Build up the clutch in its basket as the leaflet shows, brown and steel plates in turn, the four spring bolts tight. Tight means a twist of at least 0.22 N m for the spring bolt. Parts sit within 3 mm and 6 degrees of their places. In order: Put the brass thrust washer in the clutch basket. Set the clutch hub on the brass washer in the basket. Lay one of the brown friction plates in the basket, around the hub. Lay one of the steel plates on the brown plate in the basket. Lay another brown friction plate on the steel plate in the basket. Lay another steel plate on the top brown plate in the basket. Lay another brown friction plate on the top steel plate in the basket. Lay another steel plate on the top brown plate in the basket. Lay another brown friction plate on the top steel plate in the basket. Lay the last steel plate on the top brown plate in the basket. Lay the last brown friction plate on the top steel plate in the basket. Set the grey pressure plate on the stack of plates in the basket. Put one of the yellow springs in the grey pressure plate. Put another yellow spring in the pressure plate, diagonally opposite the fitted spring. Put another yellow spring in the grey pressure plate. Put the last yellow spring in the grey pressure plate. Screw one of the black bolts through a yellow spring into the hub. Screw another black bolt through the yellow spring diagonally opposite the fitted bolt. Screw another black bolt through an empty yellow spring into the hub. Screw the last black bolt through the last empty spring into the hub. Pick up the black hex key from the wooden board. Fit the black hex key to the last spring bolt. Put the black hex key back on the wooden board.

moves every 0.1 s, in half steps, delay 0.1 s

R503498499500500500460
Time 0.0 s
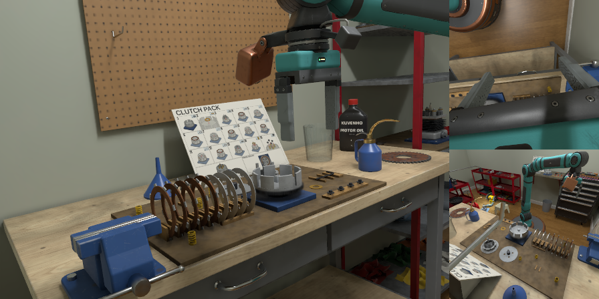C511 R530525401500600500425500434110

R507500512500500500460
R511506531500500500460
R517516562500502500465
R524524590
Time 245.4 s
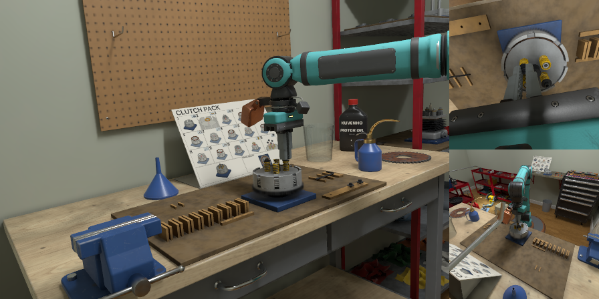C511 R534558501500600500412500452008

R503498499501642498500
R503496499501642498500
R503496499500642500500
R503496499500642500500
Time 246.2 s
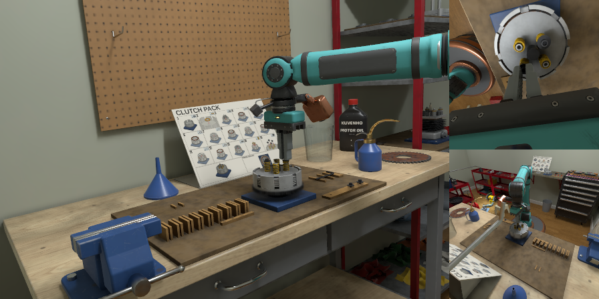C511 R534558501500600500447500585008

hold
hold
hold
R503498499500500500510
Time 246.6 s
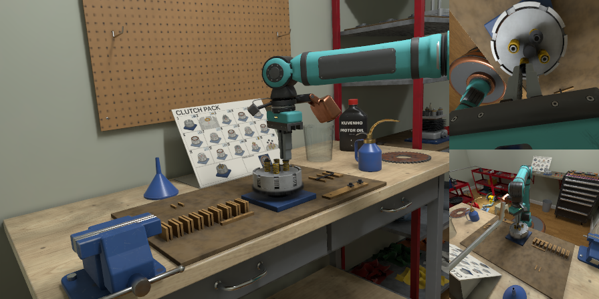C511 R534558501500600500462500592009

R503498499500500500508
hold
hold
R503494499
R503480499
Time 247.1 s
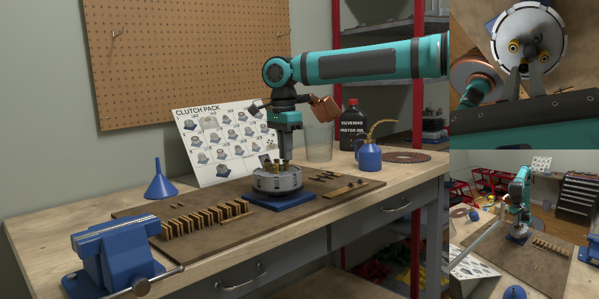C511 R534558501500600500462500592017

R509466501500494500504
R538470508500462500500
R571486516500426500500
R597514524500398500500
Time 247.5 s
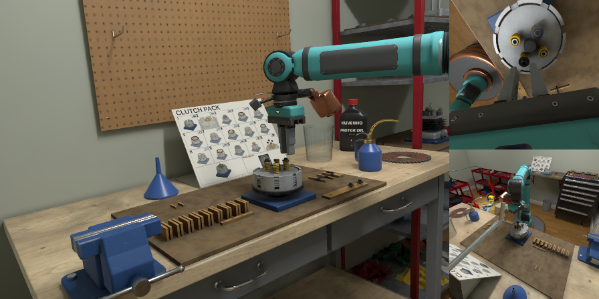C511 R537554502500600500452500588021

R608538526500386500500
R609554527502384501500
R610562525502384501500
R610564525502384501500
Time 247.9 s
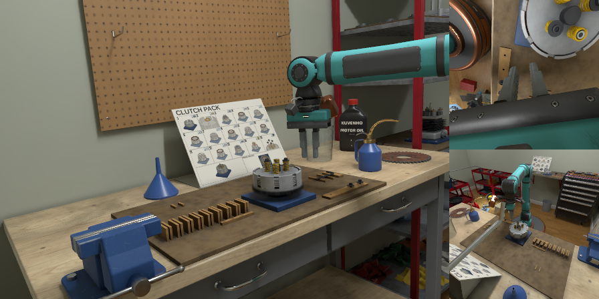C511 R554560506500600499409500542021

R610564525500384500500
R606562525500386500500
R600560523500392500500
R583548519502410501500
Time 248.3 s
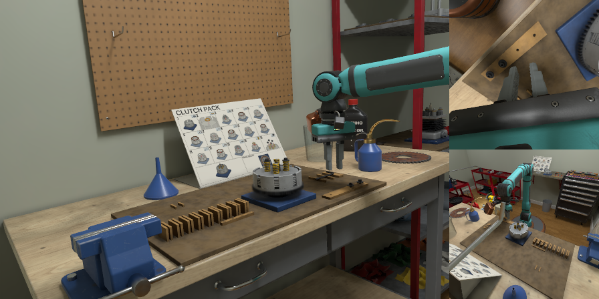C511 R574572510500600499405500470021

R565536514502430501500
R541520508502458501500
hold
R507502500
